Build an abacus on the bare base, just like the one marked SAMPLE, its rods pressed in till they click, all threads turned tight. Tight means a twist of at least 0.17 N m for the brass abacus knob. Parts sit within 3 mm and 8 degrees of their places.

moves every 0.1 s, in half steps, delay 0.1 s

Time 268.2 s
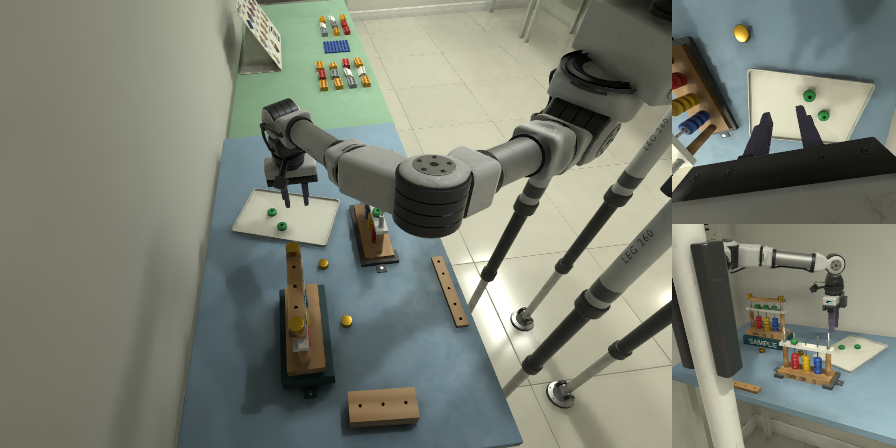C548 R468656402501600500401501489033e526581332

R442574516
R467566509
R488540502
R496514501
hold
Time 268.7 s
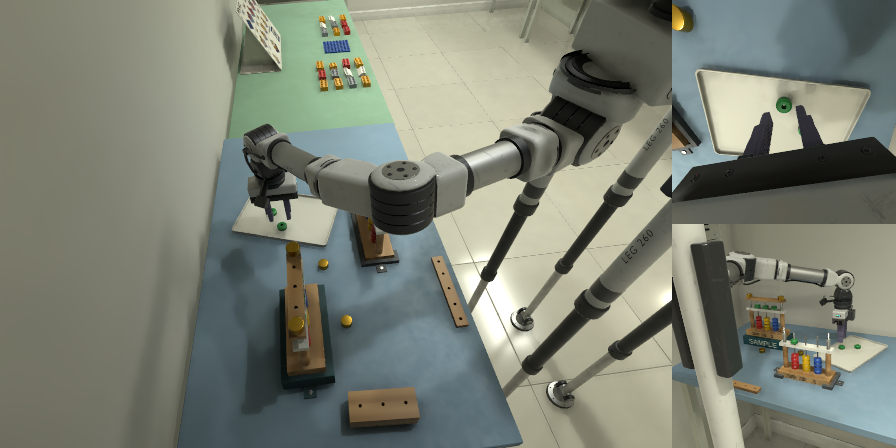C548 R458670405500600500401500489033e520592342

hold
R500520500
R500540500500498500500
R500544500
R500532500
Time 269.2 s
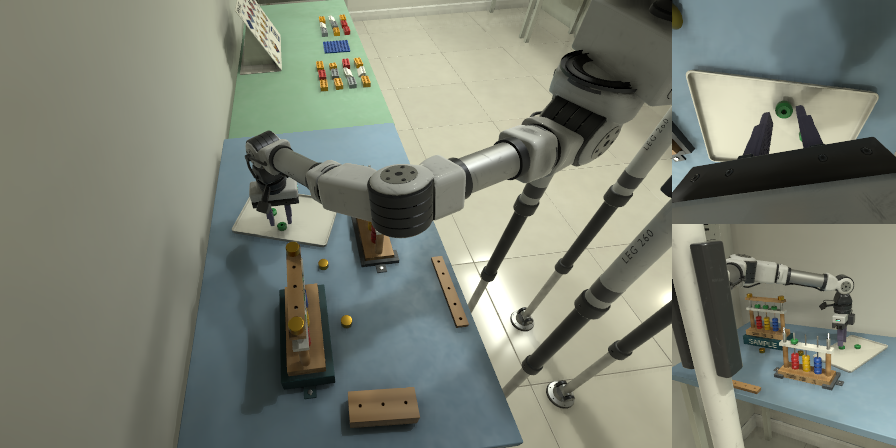C548 R458675405500600500401500488033e519594343

R500518500
hold
hold
R500500500500500500487
hold
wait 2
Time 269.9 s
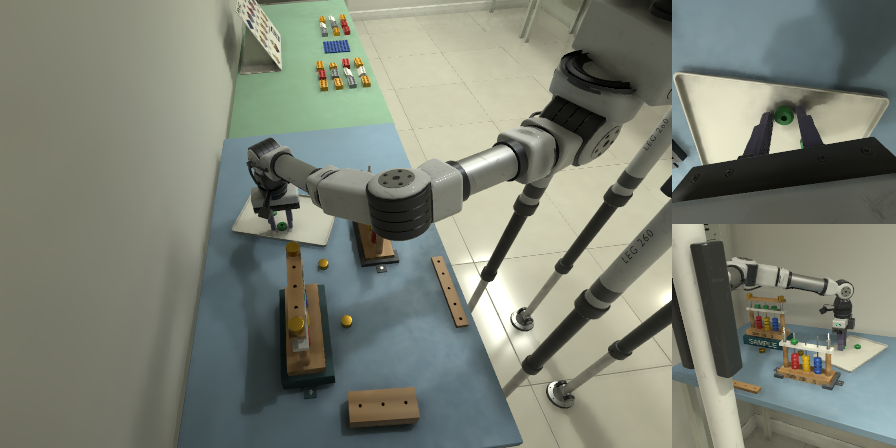C548 R458678405500600500401500488033e519596343

hold
hold
R500500500500500500496
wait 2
R506468498
R516436499
R545420495
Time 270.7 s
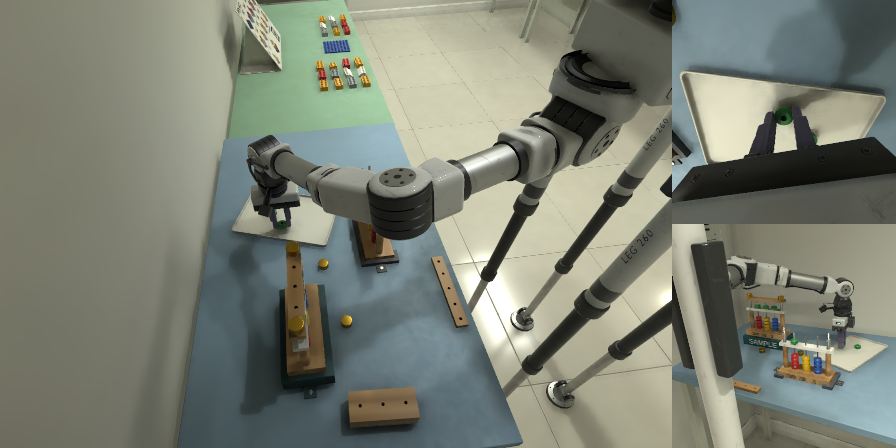C548 R458674405500600500401500488024e519595343

R573424492e529458450
R591432488
R599438487
R602440489
R604442490
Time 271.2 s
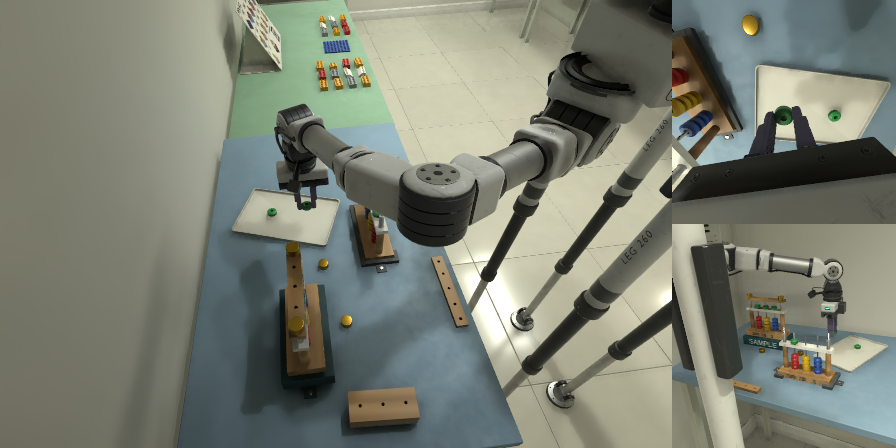C548 R478656403499600500401499488024e528583330

R604442490
R604444488
R602444489499502498500
R600446489
R588462491
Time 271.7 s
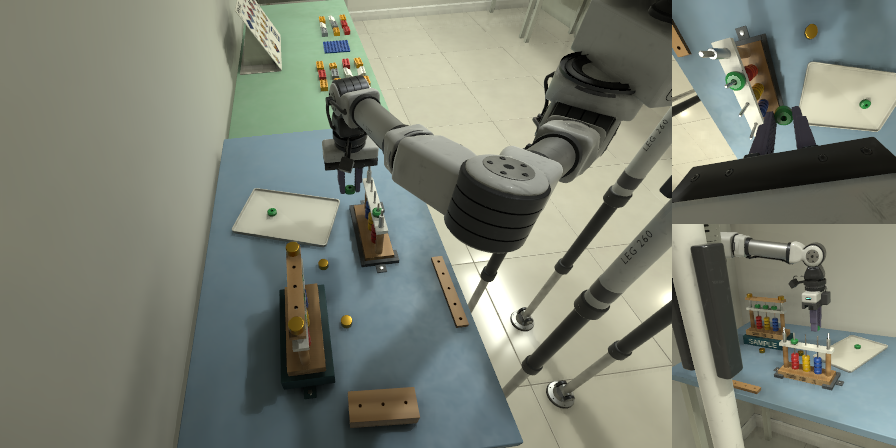C548 R505641400499600500401499489024e540572319

R570482493
R539496495
hold
hold
hold
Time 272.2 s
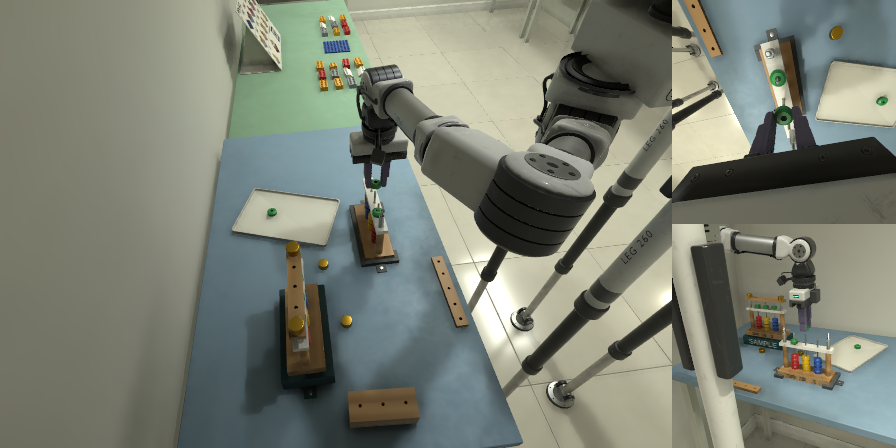C548 R517637399500600500401500489024e547568314

R501512502
R500524500
R502534499
R500540500
R500540500
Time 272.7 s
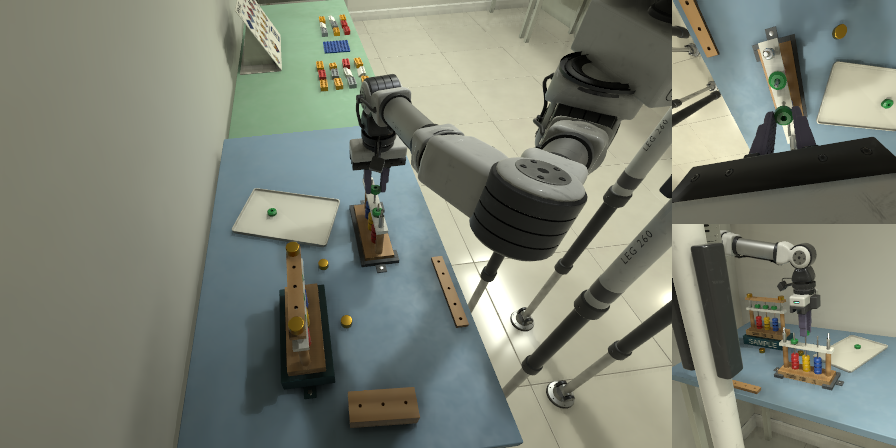C548 R517643399500600500401500489024e546570314

R500536500500500500510
R500522500
R500510500
hold
hold
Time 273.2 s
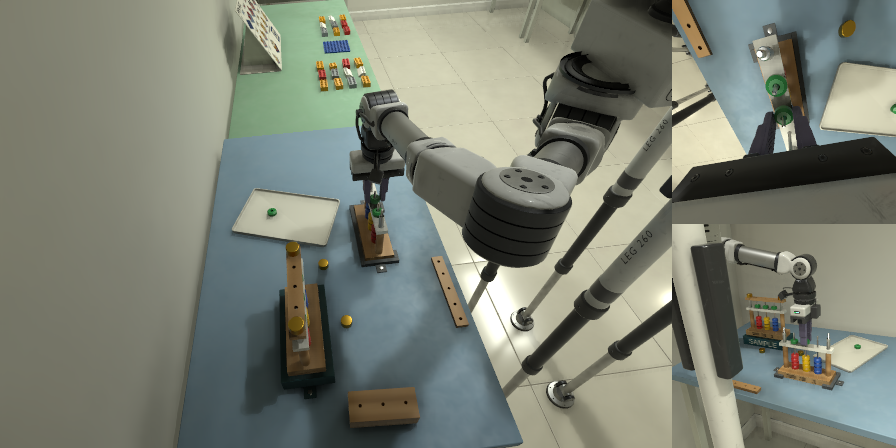C548 R517649399500600500401500489032e544573314

hold
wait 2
R500470500
R496444501
R479440507
R458460512
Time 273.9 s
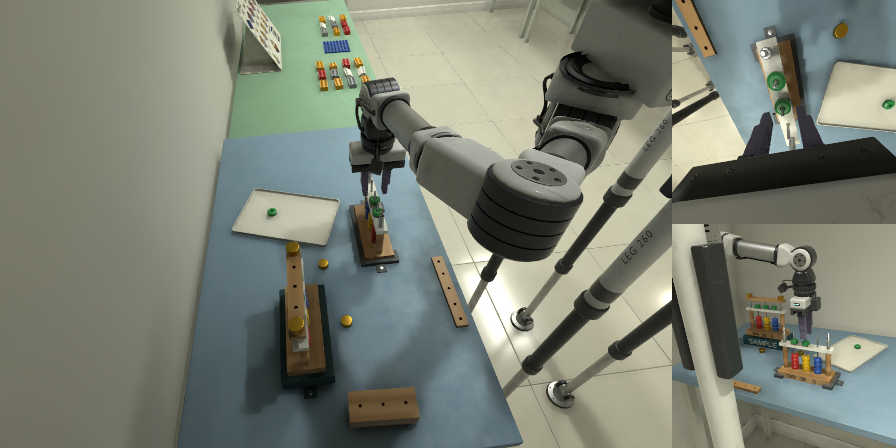C548 R516642399500600500401500489034e545570314

R431492521
R412520526
R402536529
R402540529
R405542530
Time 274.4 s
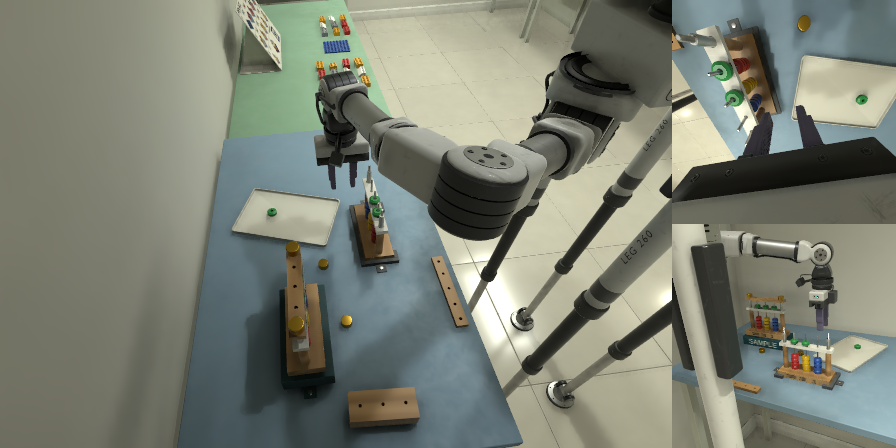C548 R496643405501600500401501489034e536572323

R404542528
R404544528
R404544528501500502500
R404544528
R404544528
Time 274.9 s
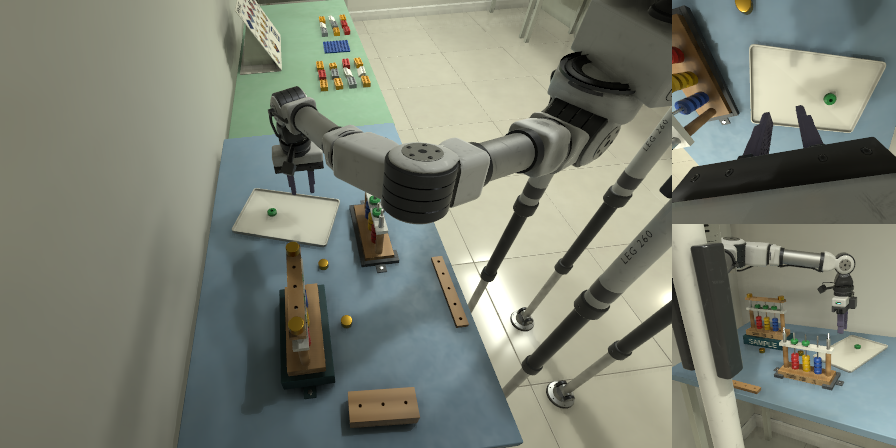C548 R471654412501600500401501489034e523580337

R406548528
R414556525
R434558518
R460552512
R482532504
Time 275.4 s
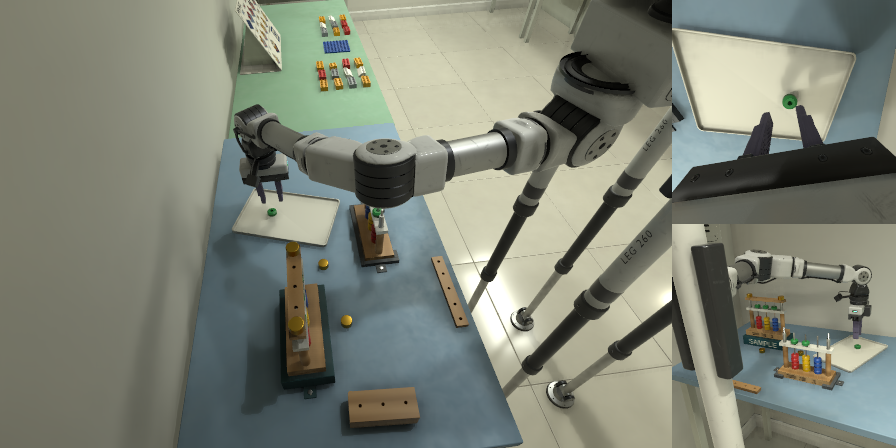C548 R451667418501600500401501489034e514591355

R494514502
hold
R500500500
R500502500
R500518500
R500536500500498500500
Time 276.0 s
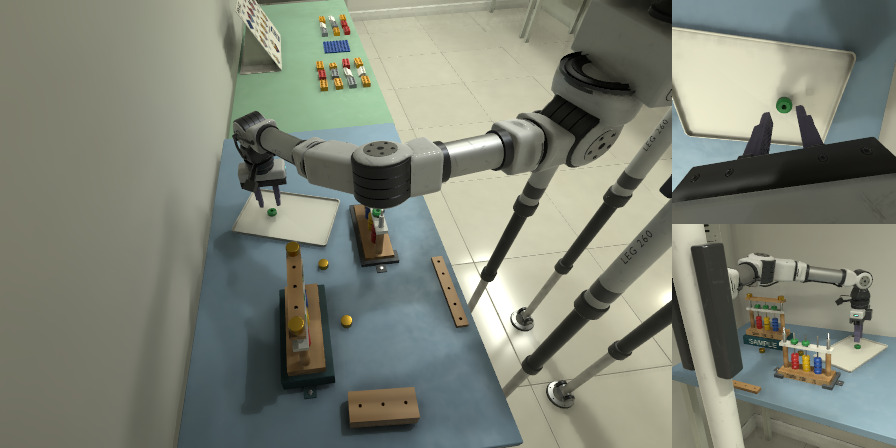C548 R449670418500600500401500489034e514593357

R500542500
R500534500
R500518500
hold
hold
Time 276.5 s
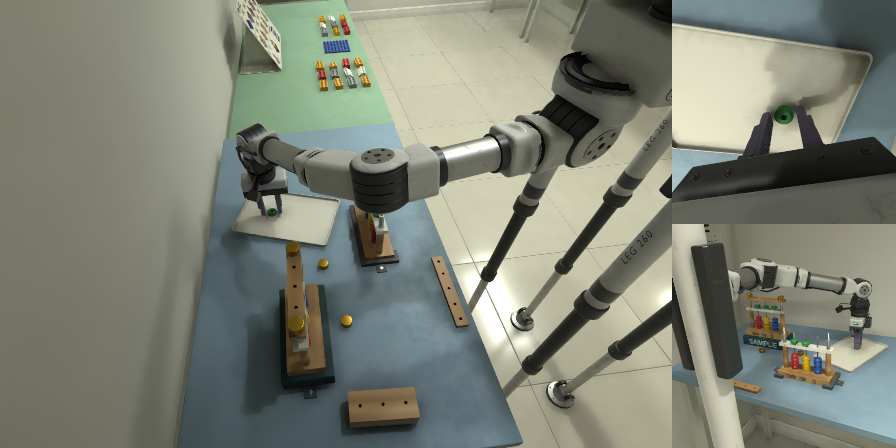C548 R449678418500600500401500488034e513598358

R500500500500500500487
hold
R500502500
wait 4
R500500500500500500496
hold
hold
R504470499
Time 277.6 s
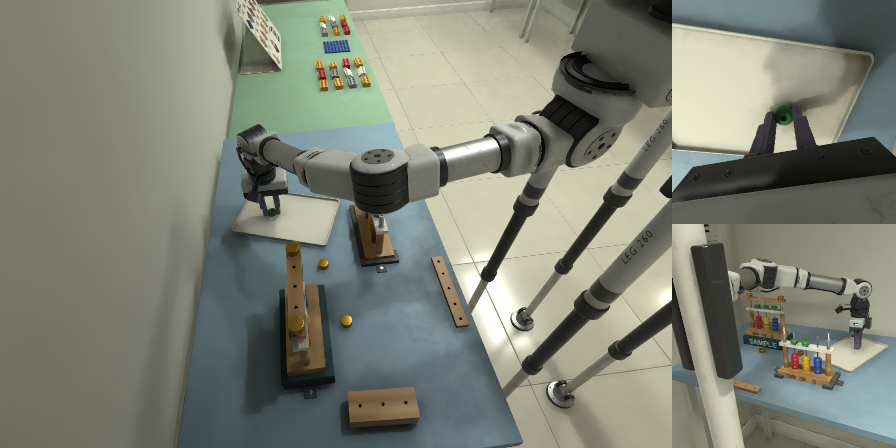C548 R449678418500600500401500488024e513598358

R514440497
R540424495
R568430489
R586438486
R594444485
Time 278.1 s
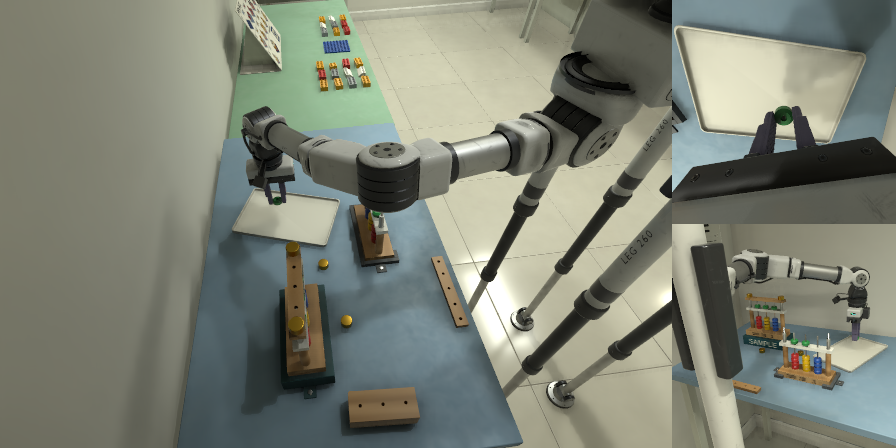C548 R457665417499600500401499488024e516589351

R599448485e534464438
R599450485
R600452485
R599450485
R599450485499502498500
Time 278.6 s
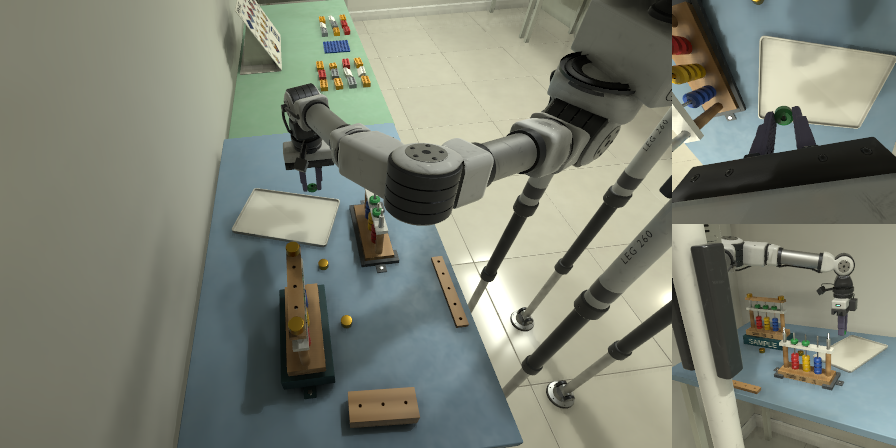C548 R482651413499600500401499488024e525579335

R599450485
R599452485
R597456486
R585470488
R564488491
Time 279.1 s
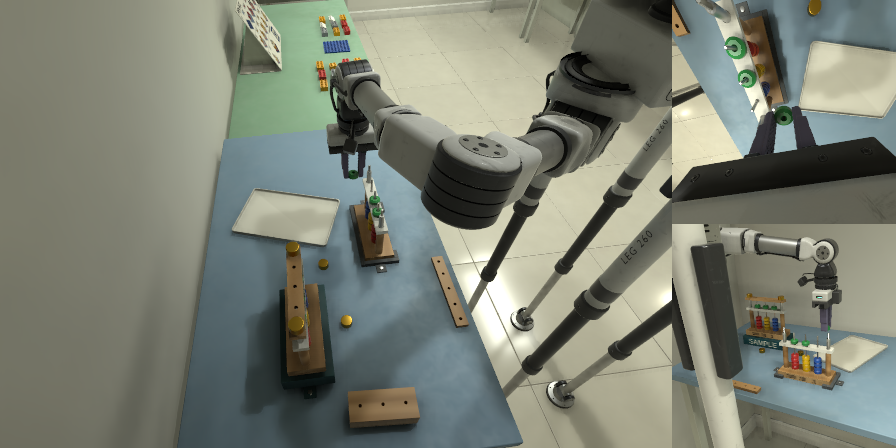C548 R507639410499600500401499489024e535569325

R534498495
R512500498
hold
hold
R500514500
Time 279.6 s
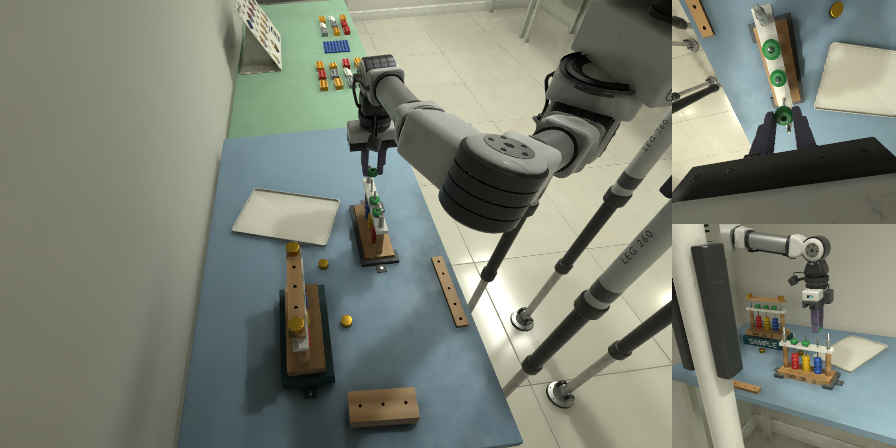C548 R516637409500600500401500489024e539567322

R500528500
R501538502
R499540503
R500540500
R500538500500500500510
